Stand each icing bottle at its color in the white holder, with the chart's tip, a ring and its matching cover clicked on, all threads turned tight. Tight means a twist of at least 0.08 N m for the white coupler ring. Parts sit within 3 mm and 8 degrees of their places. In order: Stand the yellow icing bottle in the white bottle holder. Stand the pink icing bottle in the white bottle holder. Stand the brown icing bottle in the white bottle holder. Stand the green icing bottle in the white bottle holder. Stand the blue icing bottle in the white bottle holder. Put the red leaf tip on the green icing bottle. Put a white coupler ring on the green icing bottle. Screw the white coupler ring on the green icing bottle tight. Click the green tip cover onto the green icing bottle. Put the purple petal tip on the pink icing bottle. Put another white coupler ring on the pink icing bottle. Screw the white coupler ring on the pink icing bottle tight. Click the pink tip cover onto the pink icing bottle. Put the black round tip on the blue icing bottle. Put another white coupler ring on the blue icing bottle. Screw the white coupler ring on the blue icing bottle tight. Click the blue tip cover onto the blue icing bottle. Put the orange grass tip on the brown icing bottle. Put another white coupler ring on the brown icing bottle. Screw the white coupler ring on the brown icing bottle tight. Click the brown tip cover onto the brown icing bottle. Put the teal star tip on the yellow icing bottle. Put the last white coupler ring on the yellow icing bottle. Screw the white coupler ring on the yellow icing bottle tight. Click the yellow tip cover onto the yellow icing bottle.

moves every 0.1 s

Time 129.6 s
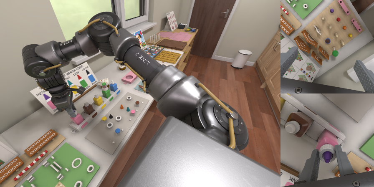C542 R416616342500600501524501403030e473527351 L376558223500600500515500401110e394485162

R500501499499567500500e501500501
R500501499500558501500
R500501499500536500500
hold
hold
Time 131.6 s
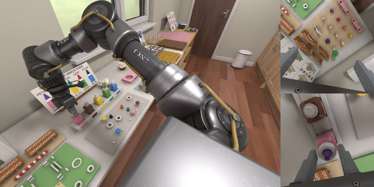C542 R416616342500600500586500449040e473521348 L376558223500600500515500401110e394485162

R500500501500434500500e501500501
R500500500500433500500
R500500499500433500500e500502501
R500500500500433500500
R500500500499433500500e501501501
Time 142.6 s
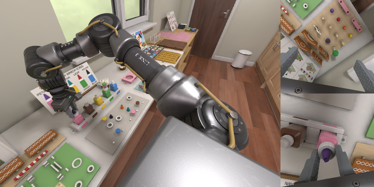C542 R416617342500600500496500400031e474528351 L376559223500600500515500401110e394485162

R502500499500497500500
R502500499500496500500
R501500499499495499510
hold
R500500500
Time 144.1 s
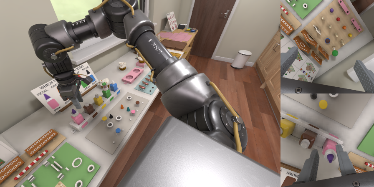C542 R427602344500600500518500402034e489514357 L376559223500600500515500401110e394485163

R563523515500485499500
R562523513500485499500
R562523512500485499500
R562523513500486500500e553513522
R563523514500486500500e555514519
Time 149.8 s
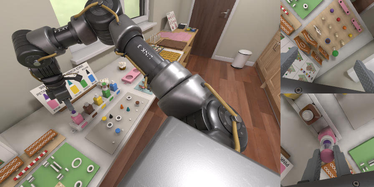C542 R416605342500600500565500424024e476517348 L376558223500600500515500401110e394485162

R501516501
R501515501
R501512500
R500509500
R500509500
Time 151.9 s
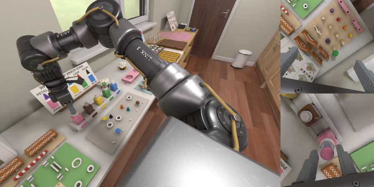C542 R416609342500600500565500424036e476519349 L376558223500600500515500401110e394485162

R510468503500486500491e513474497
R524484507500479500500e523480508
R540509511500476500500
R550528515500475500500
R551535516499476500500
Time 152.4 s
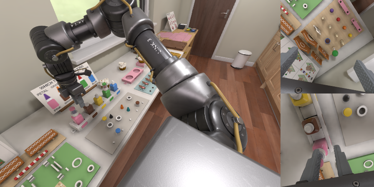C542 R429605346500600501586500448027e487513355 L376558223500600500515500401110e394485162

R552538515499476500500
R550537513500477500500e537524530
R545533511500479500500e534525526
R538529510500482499500
R527523508500487499500
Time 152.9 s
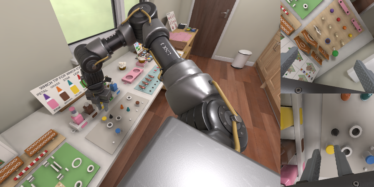C542 R451621352500600500598500482027e504523368 L376558223500600500515500401110e394485162

R517517505500491500500e512514509
R507510502500495500500e506511506
hold
hold
hold
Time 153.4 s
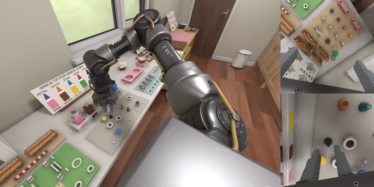C542 R456626353500600500600500491027e507527370 L376558223500600500515500401110e394485162

R501506499
R502513499
R502522499
R501524500
R501523500
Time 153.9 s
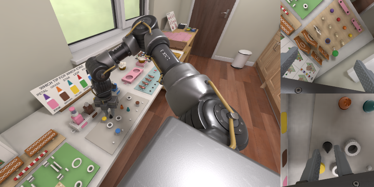C542 R456634353500600500600499491027e506532371 L376558223500600500515500401110e394485162

R501517500
R500510500e499511502
hold
hold
R500499500501500500486
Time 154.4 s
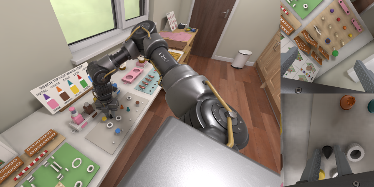C542 R456637353500600500600500491027e505536372 L376558223500600500515500401110e394485162

hold
R500500500500500500500
R500500500
hold
hold
R500490500
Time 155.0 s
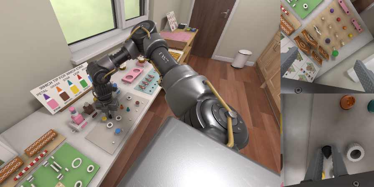C542 R456637353500600500600500491018e505536372 L376558223500600500515500401110e394485162

R500479501
R500462506
R500453513
R498450528
R497455541500500500500
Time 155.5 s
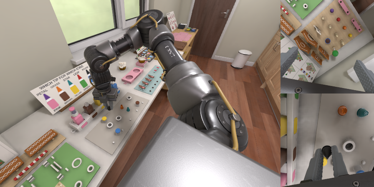C542 R456621358500600500600500491018e510527371 L376558223500600500515500401110e394485162

R496463554e511480496
R496469559e504484495
R495473561e496487494
R495473562
R496474562
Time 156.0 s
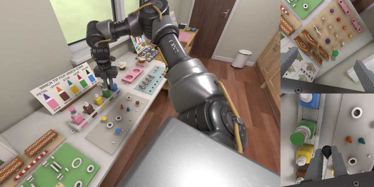C542 R454605385500600499600500491018e512520369 L376558223500600500515500401110e394485162

R496478561
R496495555
R496514544
R498526528
R499526513
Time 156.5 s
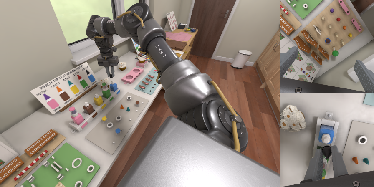C542 R453605408500600500600500491018e499524366 L376559223500600500515500401110e394485162

R500517503
hold
hold
hold
hold
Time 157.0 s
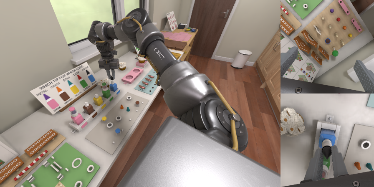C542 R453609409500600500600500491018e498527367 L376558223500600500515500401110e394485162

R500504500
R500508500
R500510500
R499509500
R500509500
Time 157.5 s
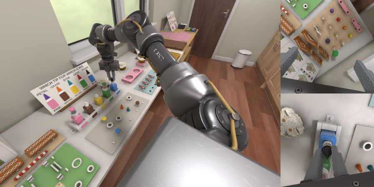C542 R453612409500600500600500491018e498529368 L376559223500600500515500401110e394485162

R500509500
hold
R500502500500500500511
hold
hold
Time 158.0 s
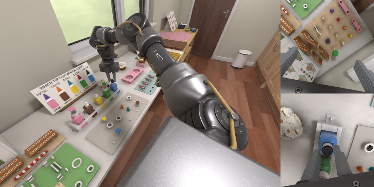C542 R452614409500600500600500491029e498530368 L376559223500600500515500401110e394485162

hold
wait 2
R500490500
R501481500500499500500
R502473499500491500500
R505474496500481500512
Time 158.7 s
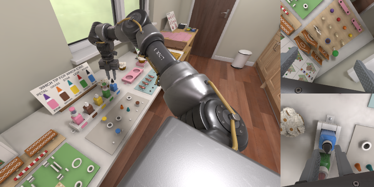C542 R453609409500600500600500494029e499527367 L376559223500600500515500401110e394485162

R513482490500470500500
R523495485500463500500e537486508
R532506480500460500500e548496514
R535510479500458500500
R536511478500458500500
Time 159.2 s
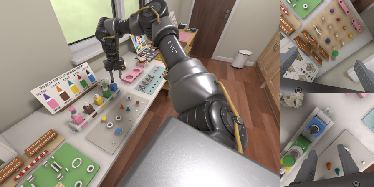C542 R463606402500600501587500549041e515521370 L376558223500600500515500401110e394485162

R534512477499458500500e545502508
R532514477499458500500e540508508
R528518480499458500500
R523523485500458500500e526516507
R517527490500460500500e517518506
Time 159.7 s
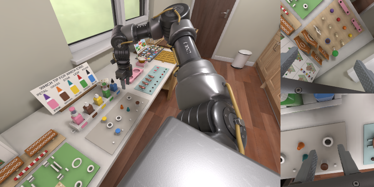C542 R477613393500600500541500591041e533525374 L376558223500600500515500401110e394485162

R510529494500464500500e509523507
R505527497500470500500e503519505
R501521499500478500500e499515504
R500515500500485500500
R500508500500492500500
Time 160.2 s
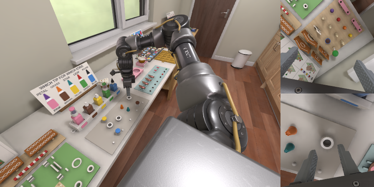C542 R480625390500600500490500600041e535532376 L376558223500600500515500401110e394485162

hold
hold
hold
R500506500e501508502
R500513500e499514503
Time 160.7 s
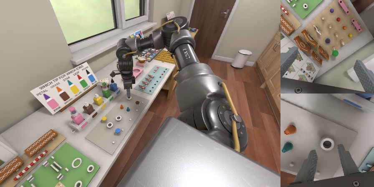C542 R480627390500600500487500599041e535533376 L376558223500600500515500401110e394485162

R500522500e499519504
R500525500e496516503
R500523500e496513502
R500517500e499513502
R500509500
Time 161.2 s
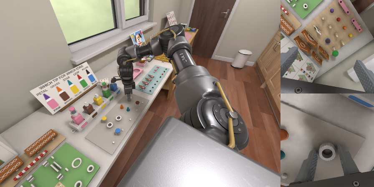C542 R480637390500600500487500599041e534541378 L376558223500600500515500401110e394485162

hold
hold
R500500499500500500485
hold
hold
hold
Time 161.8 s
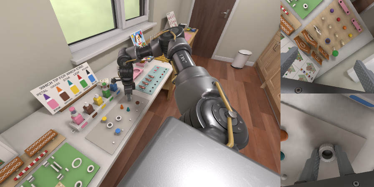C542 R480638390500600500487500599030e534542378 L376558223500600500515500401110e394485162

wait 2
R500492500500499500500
R500482501500498500500
R499469501500494500500
R496461502500490500500
R490453506500485500500
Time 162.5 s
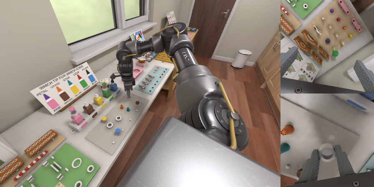C542 R480628391500600500480500598030e535537377 L376558223500600500515500401110e394485162

R482450512500482499500
R472453519500480499500
R464460523500480499500e455472488
R458468527500481500500
R455473529501482500500
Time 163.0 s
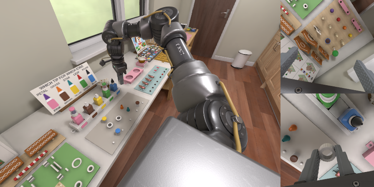C542 R467607400500600499451501587030e520525373 L376558223500600500515500401110e394485162

R459482527501484500500
R466490523501485500500
R479502515500488500500
R490509508500491500500
R498510503
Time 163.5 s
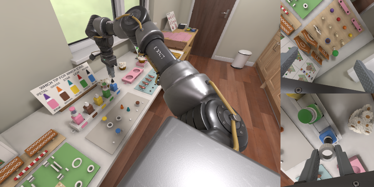C542 R453604409501600499433501574030e498526366 L376559223500600500515500401110e394485162

hold
hold
hold
hold
R500504499
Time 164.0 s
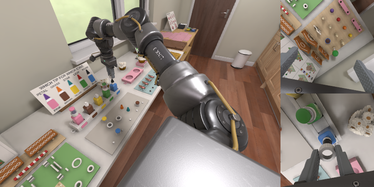C542 R453605409500600500432501574030e497526366 L376558223500600500515500401110e394485162

R499509499
R499514499
R499516500501500501500
R500516500
R501514500
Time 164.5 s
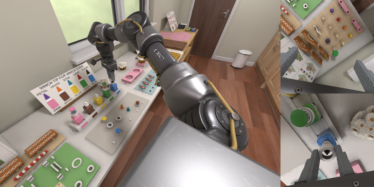C542 R452611409500600500432500574030e499529368 L376558223500600500515500401110e394485162

R500510500
R500508500500504500500
R500505499500524500500
R500502499499547500500
R500501500499563500500
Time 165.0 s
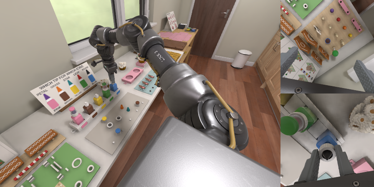C542 R452614409500600501455499589030e499533369 L376558223500600500515500401110e394485162

R500501500499567500500e499507501
R500501499500568500500e501503501
R500501499500568500500e501499500
R500501499500567500500
R500501499499567500500e500502500
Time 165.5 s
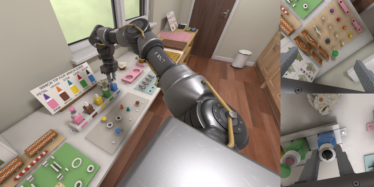C542 R452614409500600501559499581030e499535369 L376558223500600500515500401110e394485162

R499501499499567500500e499500499
R499501499499568501500e500499500
R499501498500567500500e501501500
R499501499499567500500e501502500
R499501499499567500500e500500499
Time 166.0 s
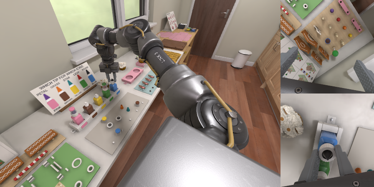C542 R452615409500600501599500485030e499535369 L376558223500600500515500401110e394485162

R499501499499568501500e500500500
R499501499500568500500e502501500
R500501499500568500500e501500500
R500501499499567500500e501501500
R500501499499567501500e500501501
